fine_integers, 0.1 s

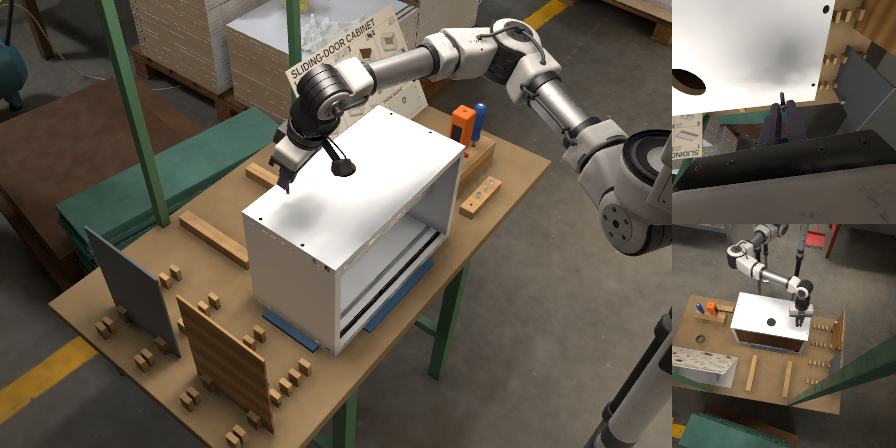R 774 206 338, 34 6 -94, -15 99 1, 9. Base. Camera 176 815 1114, 43 -54 -72, -78 -63 1
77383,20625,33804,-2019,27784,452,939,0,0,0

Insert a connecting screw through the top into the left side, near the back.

78726,24725,33454,-2400,27757,522,0,-2,0,0
